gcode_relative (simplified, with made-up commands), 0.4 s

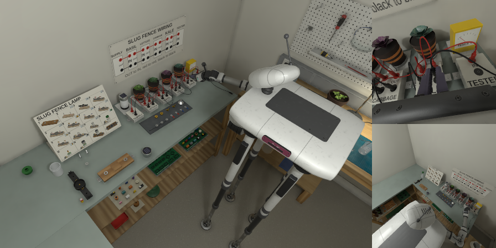R 830 -294 935, 85 -2 -53, -3 -100 -1, 10. Base. Camera -95 968 2166, 39 -53 -76, -74 -67 9

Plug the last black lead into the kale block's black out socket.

G91 G1 X-0.1 Y0.2 Z-1.8 A0.0 B0.0 C0.0 S0.3
